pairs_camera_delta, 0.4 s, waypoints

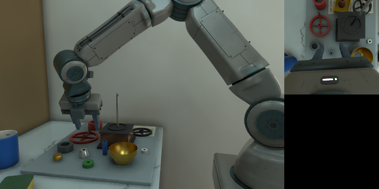R -177 101 625, 1 76 64, 100 2 -4, 52. Camera 316, 1 -99 -17

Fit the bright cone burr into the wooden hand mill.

position x=-11 y=+52 z=-21 rotation rx=-0.2 ry=-12.3 rz=-1.9
